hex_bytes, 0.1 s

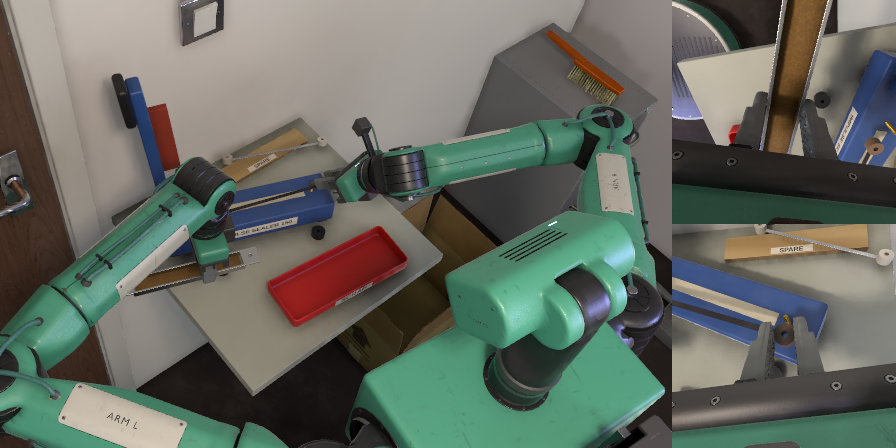R 118 1097 909, -57 70 43, 63 4 78, 19. L -86 1061 672, 0 100 0, -36 0 93, 31. Base. Camera 1216, 10 80 59, 99 -12 0

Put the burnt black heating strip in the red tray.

73E7FD75786C7CD7A3FFF800800800800800800D04800800800
